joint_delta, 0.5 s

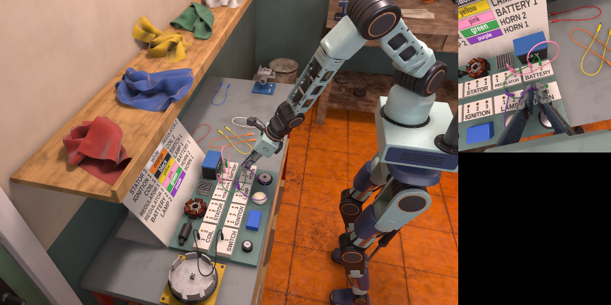R joints -47 44 -25 122 -7 -10 41, 525 171 889, 50 0 -87, 0 -100 0, 8. Torso joints 435. Base. Camera 333 1026 1721, 21 -72 -66, -97 -25 -3

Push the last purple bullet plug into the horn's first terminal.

R504510503503503480502492 B500500500
